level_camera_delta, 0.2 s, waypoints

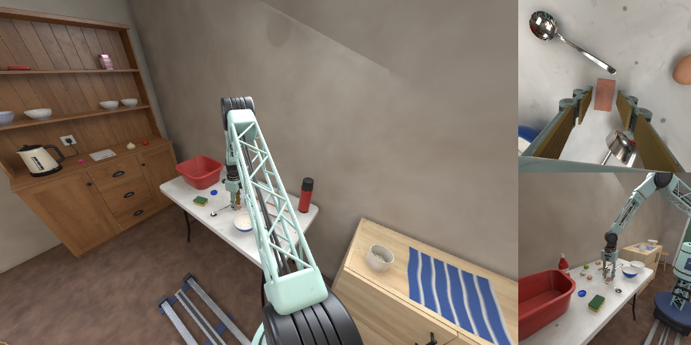R -167 867 952, 0 100 0, 31 0 95, 53. Base. Camera 1633, 0 53 85, 100 0 0

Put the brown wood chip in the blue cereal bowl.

R500500500500500500478
